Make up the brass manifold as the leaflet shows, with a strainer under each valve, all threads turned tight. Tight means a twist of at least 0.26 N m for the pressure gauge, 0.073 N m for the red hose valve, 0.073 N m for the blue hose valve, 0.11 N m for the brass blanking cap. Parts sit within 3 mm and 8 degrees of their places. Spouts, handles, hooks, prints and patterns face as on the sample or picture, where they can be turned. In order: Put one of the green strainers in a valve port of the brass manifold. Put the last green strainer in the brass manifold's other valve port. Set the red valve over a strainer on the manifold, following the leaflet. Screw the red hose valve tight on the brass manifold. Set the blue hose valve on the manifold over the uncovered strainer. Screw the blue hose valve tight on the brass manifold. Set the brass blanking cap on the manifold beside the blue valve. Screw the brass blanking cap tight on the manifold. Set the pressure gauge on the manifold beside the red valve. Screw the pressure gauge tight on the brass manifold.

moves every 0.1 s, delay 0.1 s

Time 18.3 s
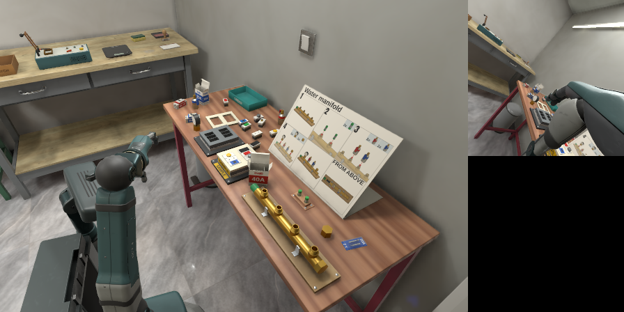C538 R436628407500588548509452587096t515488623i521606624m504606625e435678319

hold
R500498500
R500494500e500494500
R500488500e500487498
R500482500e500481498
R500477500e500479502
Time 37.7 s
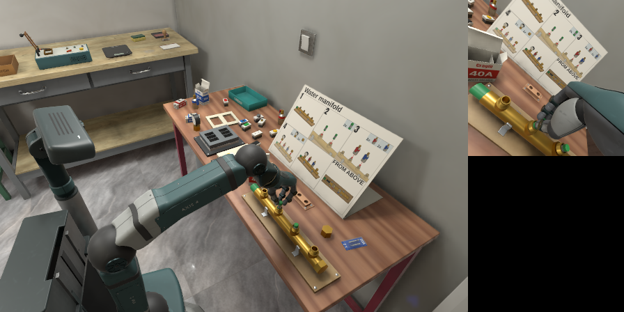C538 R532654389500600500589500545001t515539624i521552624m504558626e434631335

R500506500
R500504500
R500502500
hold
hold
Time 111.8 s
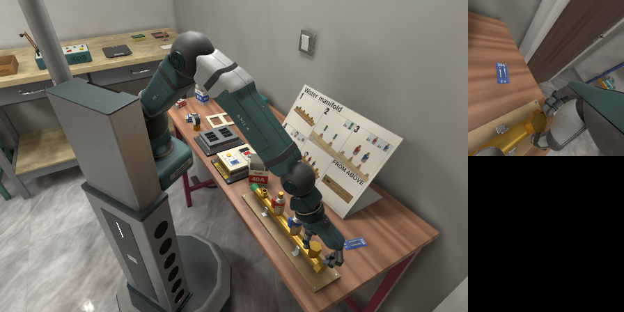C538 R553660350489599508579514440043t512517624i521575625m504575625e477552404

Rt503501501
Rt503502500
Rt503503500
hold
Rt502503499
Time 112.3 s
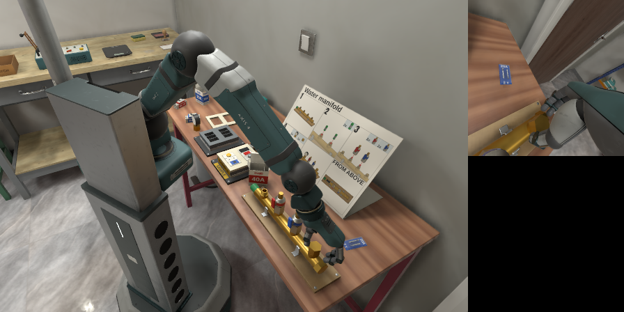C538 R554659351489599508579514440043t515516625i521575625m504575625e477552404

Rt502504499
Rt501504499
hold
Rt500504500
R503500502500499500500t500505500
R506500504
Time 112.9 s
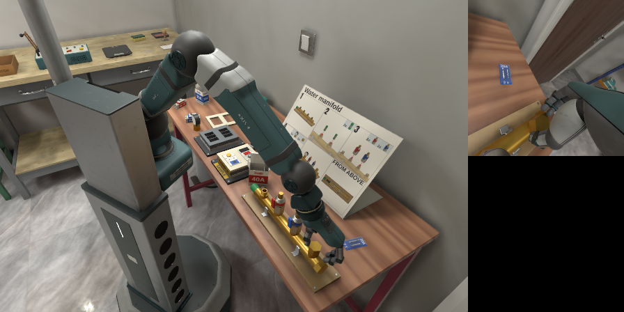C538 R553660352489599508579514440042t516517624i521575625m504575625e477552404

R510500505500498500500
R514500504500498500500t500506499
R516500500500498500500
R515500495
R512500490
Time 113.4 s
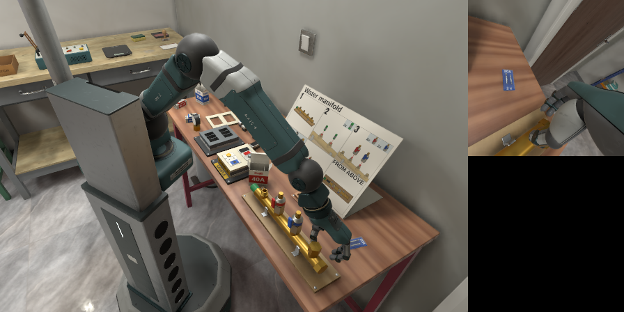C538 R559660353488599508581514443041t517519624i521575625m504575625e480554404

R508500487500501500500t497504499
R503500485500502500500t496502500
R498501484500503500500t496500500
R492501486500503500500t496498500
R488501490500503500500t497497500
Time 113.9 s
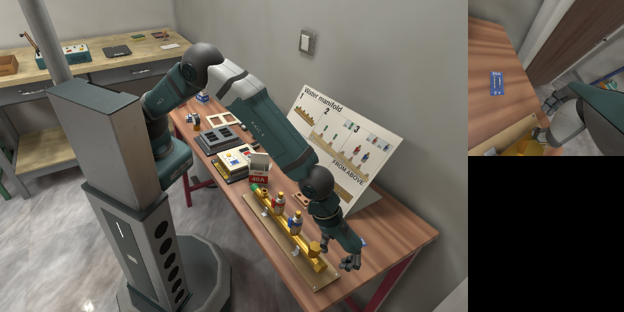C538 R562660347489599509579514441035t516524624i521575625m504575625e482557401

R486500494t498496501
R484500499499502500500t499495501
R485500504t500494501
R487500509500500500500t500494501
R492500513500499500500t501495500
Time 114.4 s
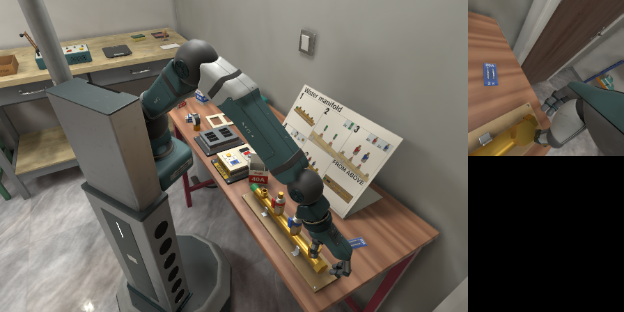C538 R556660344489599509577514438038t513522624i521575625m504575625e479555401

R496500515500498500500t502496500
R500500515500498500500t504496500
R503500512500498500500t506496501
R503500506t504499500
Rt501502500
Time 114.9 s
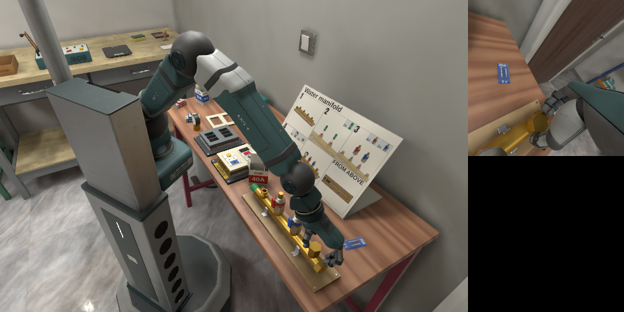C538 R553660351489599508579514440044t514516624i521575625m504575625e477552404

Rt500504500
Rt500504500
Rt500502500i500497500m500498500
R500500500t500501500i500495500m500495500
R500500501i500495500
R499499502i500495500m500495500
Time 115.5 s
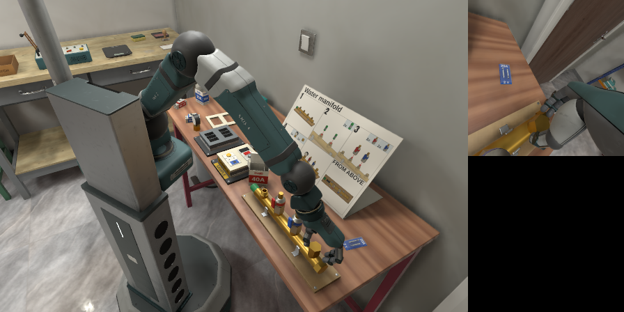C538 R553660352489599508579514440040t515516625i521571625m504571625e477552404

R498499503i500495500m500495500
R497499503499500499500t501500500i500495500m500495500
R497499503i500494500m500495500
R497499502i500494500m500495500
R499499502i500499500m500495500
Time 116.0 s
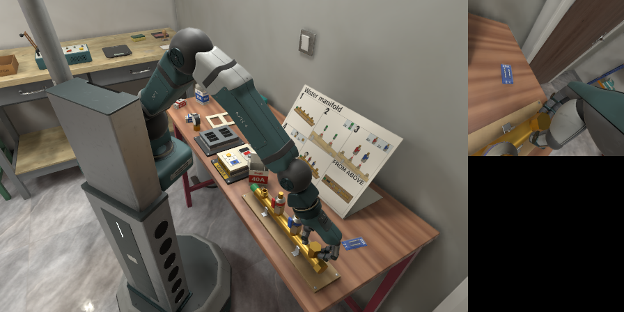C538 R552660353490599508579512440033t515517625i521564626m504565625e476550405

R499500501500501500500t500508499i499496498m500498499
R498500501501502499500t501519496i499489496m500495497
R498500501503507497500t502529492i499482493m500492495
R498499500506514495500t503529490i499479491m500489495
R497499499509521492500t504527491
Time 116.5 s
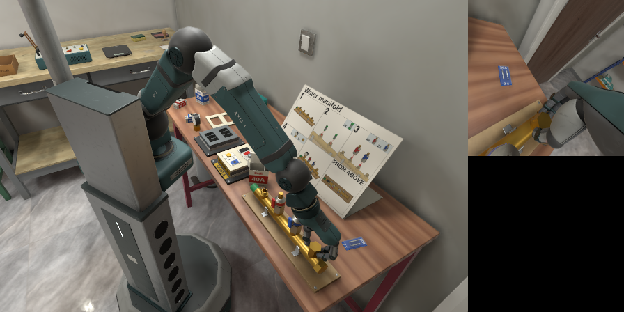C538 R552659353494599511575512435024t513525623i521563625m504564625e476550405

R496499498510527489500t506528491i499477491m501487495
R495499498510529486500
R495499499510528485500t508528490
R496499500508522487500
R497499500505515490500
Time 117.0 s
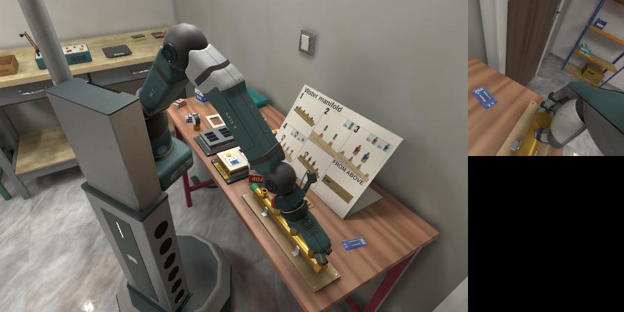C538 R552659353524594523542512410022t511525623i526560625m504565625e473548406

R498499500503509494500t510528490i494480491m500485495
hold
hold
Rt509528490m502486495
Rt508526492i498481492m502488496
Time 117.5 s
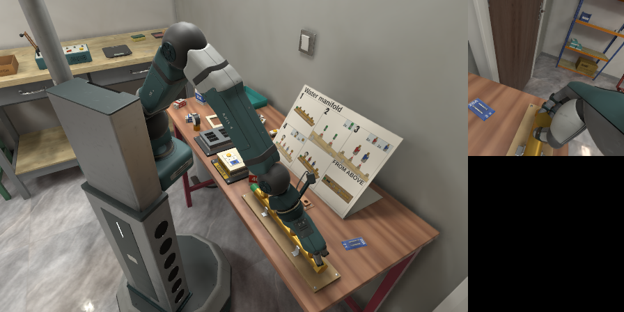C538 R552659352533591523534512407022t514525624i523560625m503564625e472548406

Rt503512497i499491497m501495498
Rt499500500i500501500m499500500
Rt499497500i499503500m499503500
Rt500496500i499504500m499504500
R499498500t501489500i500516499m500513500
R499494500t501478500i500529498m501520500
R499485501t501484500i499525499m501519500
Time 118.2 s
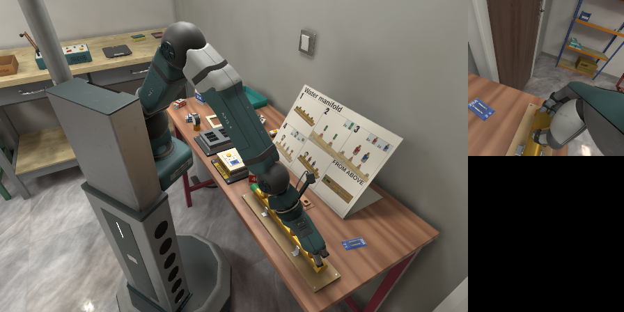C538 R552659353533591524533512406034t514520624i523568626m502570625e472547406

R499475501i498512500
R498462501t501499500i499500500m501505500
R496451502
R494445505i500498500
R493445509500498501500
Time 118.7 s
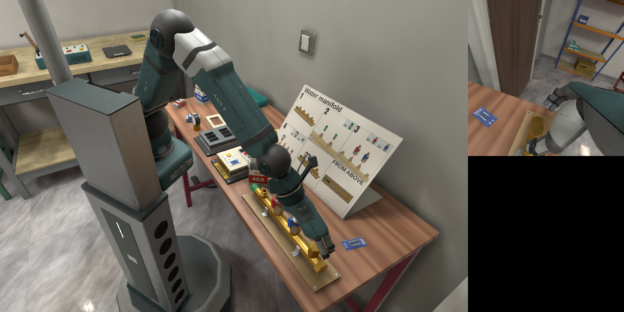C538 R551643353533591523533512406069t515504624i521589625m504589625e465541412

R491457518499495503500
R487472529499491505500
R483489541499487507500
R480501549498484509500
R478509554498482509500
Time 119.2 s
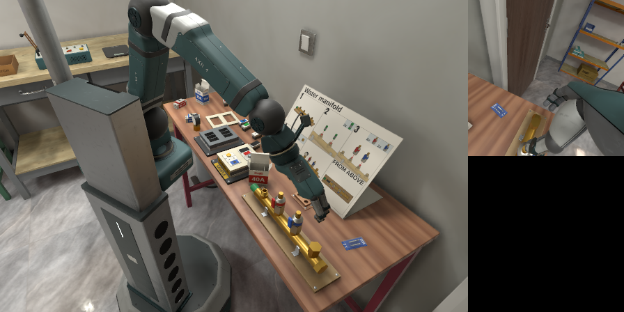C538 R544624365525594525543513411069t515505624i521589625m504589625e452534424

R478511557498480509500
R478511558497479509500
R478511558497478509500
R478511559498477509500
R479510559497475509500
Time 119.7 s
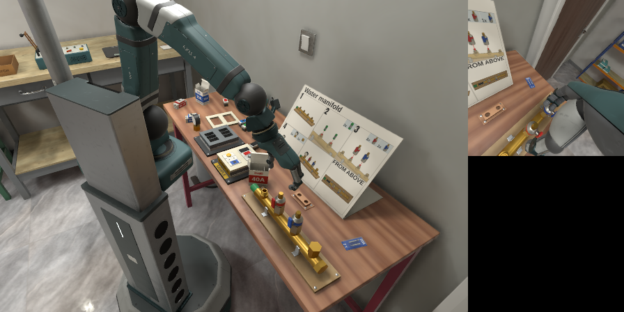C538 R531630393500597525570517430069t515505624i521589625m504589625e440531434

R479510560497474508500
R479509561497473508500
R478509562497471508500
R478509562497469507500
R476508562497468507500
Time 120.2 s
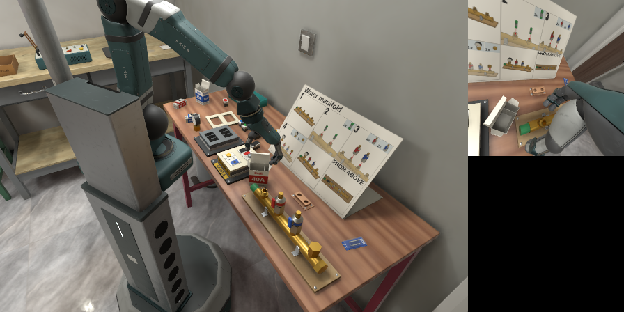C538 R519634423477596513591526469069t515505624i521589625m504589625e429531439

R475507562497468507500
R472505562497467506500
R469503562497465505500
R467502562496464505500
R466501563496463505500
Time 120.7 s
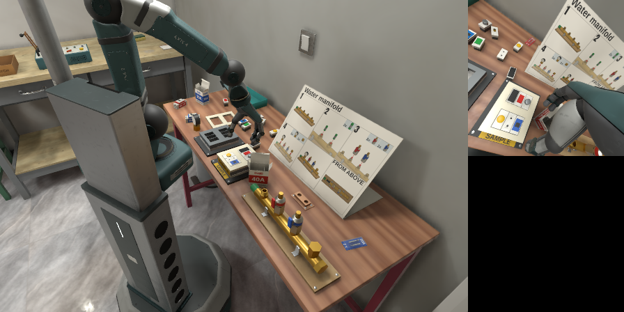C538 R506637448466594491592535517069t515505624i521589625m504589625e423531436

R466501564496462504500
R464502563496462504500
R461502562496461504500
R459503562495460503500
R456504560495460503500
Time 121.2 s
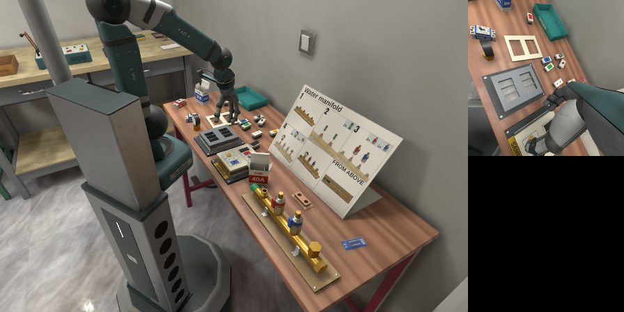C538 R490637477475589462559545567069t515505624i521589625m504589625e427531434

R453505557495460503500
R451505555495461502500
R450505553494461502500
R453508550494464502500
R458512546495469501500
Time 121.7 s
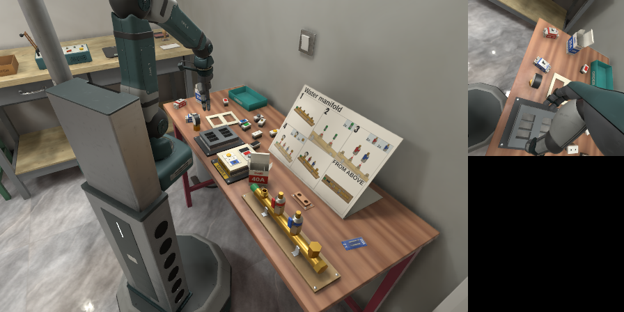C538 R469639505506584446498554584069t515505624i521589625m504589625e436531446

R468516538497477501500
R479519529498484500500
R490518518499492500500
R498514510500497500500
R501509504
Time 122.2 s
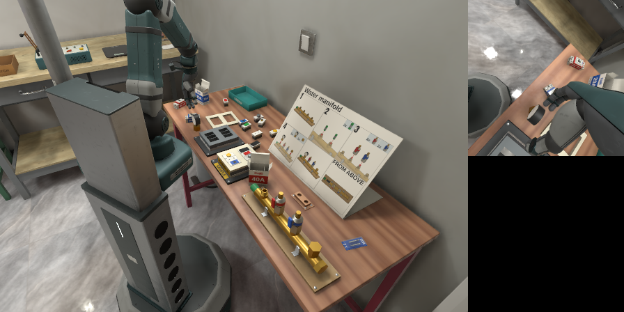C538 R454647525529580447462560570069t515505624i521589625m504589625e438535464

hold
hold
hold
R500502500
R500506500
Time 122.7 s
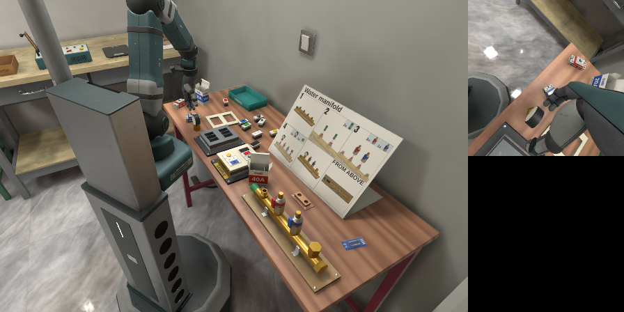C538 R454649526529580448461560570069t515505624i521589625m504589625e438536466

R500513500
R501519500
R501523500
R501525499
R501522498500501500500
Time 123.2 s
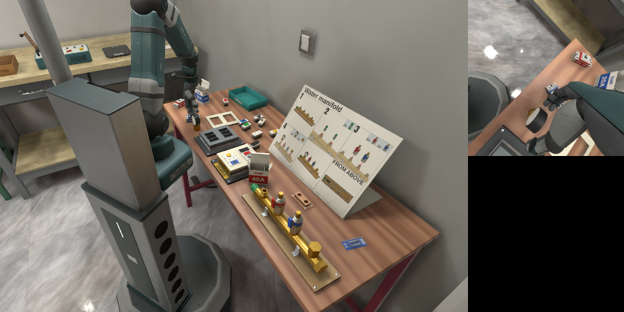C538 R454656526529580447462560570069t515505624i521589625m504589625e440538471

R501516498
R501509498
R501504498
hold
hold
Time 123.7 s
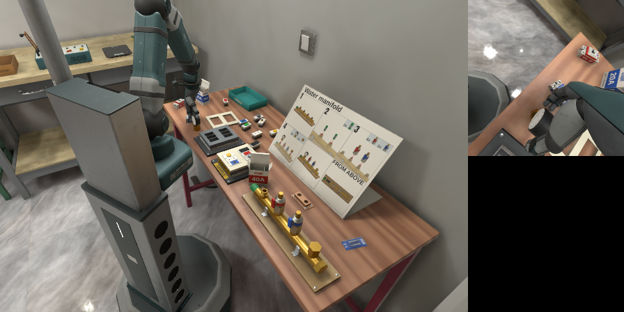C538 R455664525529580447462560570069t515505624i521589625m504589625e441540476

hold
Rt500506500i500494500m500495500
R500500499
Rt500506500i500494500m500495500
Rt500506500i500494500m500495500
Ri500494500m500495500
Rt500505500i500495500m500495500
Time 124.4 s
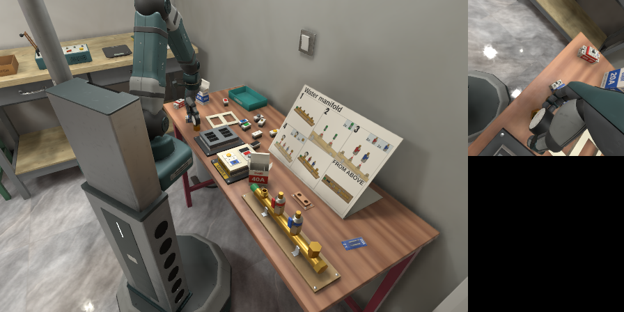C538 R455664525529580447462560570056t515511624i521581625m504583625e441540475

Rt500504500i500495500m500495500
Rt500504500i500495500m500495500
Rt500499500i500501500m500495500
Rt500501500i500499500m500499500
Rt500507499i500496499m500499499
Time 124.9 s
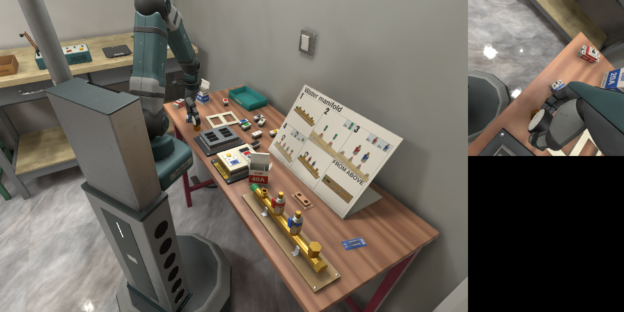C538 R455664525529580447462560570046t515515624i521576625m504576626e441540475

Rt500513499i499492499m500498499
Rt500514498i499492499m500496499
Rt501513498i499491499m500495499
Rt501513498m500494499
hold
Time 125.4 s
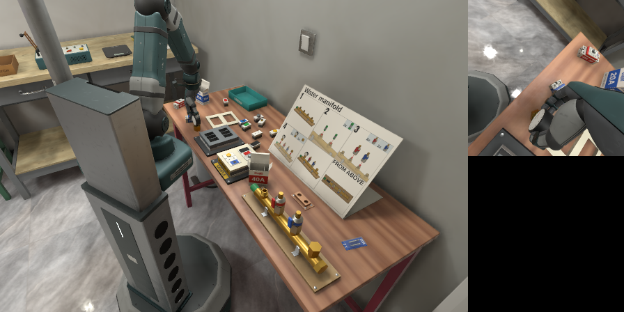C538 R455664525529580447462560570044t515517624i521575625m504577625e441540475

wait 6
R500498500
R500493499
R502484497
R504476493
R509470485500499500500
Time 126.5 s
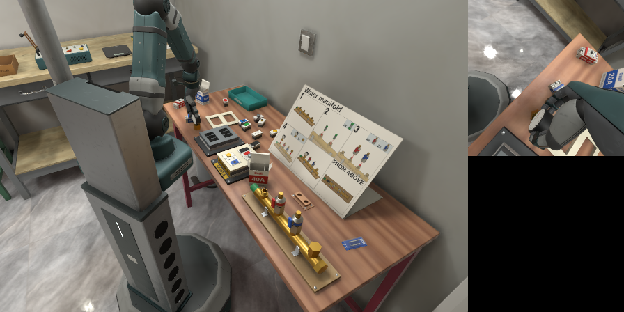C538 R455662525529580447462560570043t515517624i521575625m504576625e440539473

R514468475500498500500
R521473463499496500500
R526479455499494500500
R529483450499494500500
R530485447500496500500
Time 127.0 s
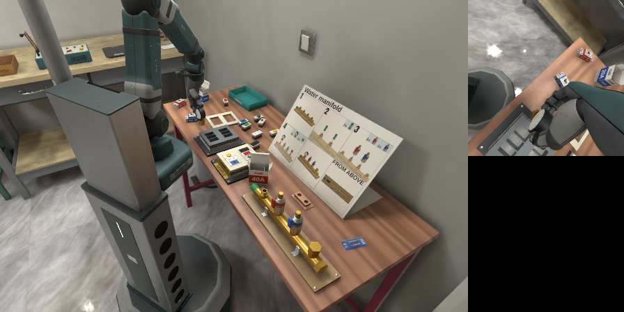C538 R464647509532580449458560568043t515517624i521575625m504576625e438532454

R530486447500498500500
R531486447
R531485447499501501500
R531485448499502501500
R531486448500504500500
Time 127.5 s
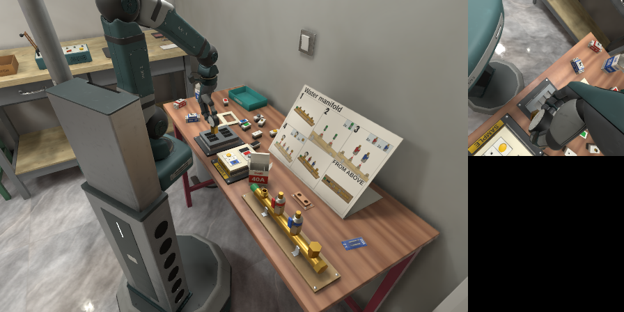C538 R478640484534580450456560567043t515517624i521575625m504576625e429531435

R532486448500505500500
R532485448500505501500
R532485448500505501500
R532486448500504500500
R532486448500503500500
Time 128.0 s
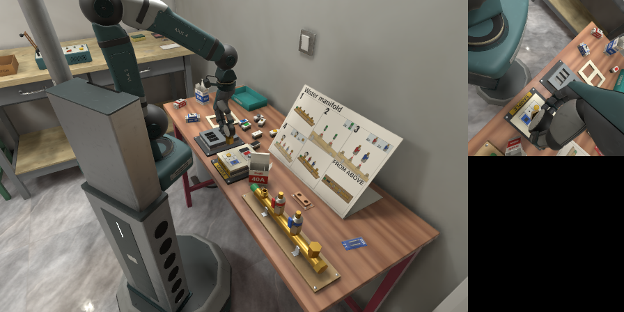C538 R495632453529580447461560570043t515517624i521575625m504576625e422531434

R532486448500502500500
R533486448
R531487448500499500500
R530489450500498499500
R526498456500498499500
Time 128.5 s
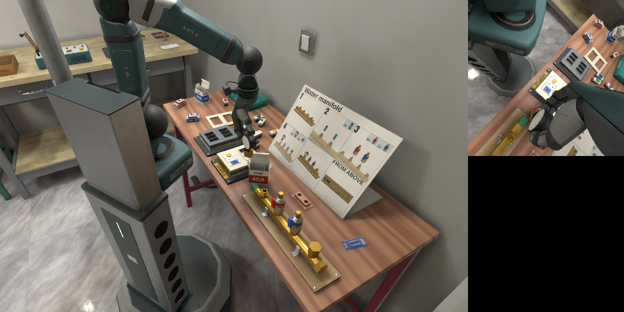C538 R511625426527580447462560571043t515517624i521575625m504576625e430531438

R521509465500498500500
R515523476500499500500
R510533485
R507535491500501499500
R505533494500502499500
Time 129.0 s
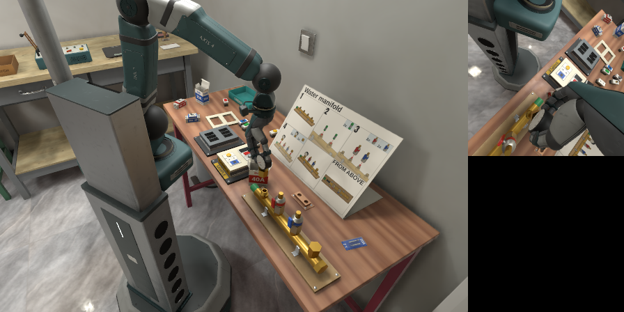C538 R521632409528580448461559570043t515517624i521575625m504576625e444532435

R503524496
R501515498
R500507499
hold
hold
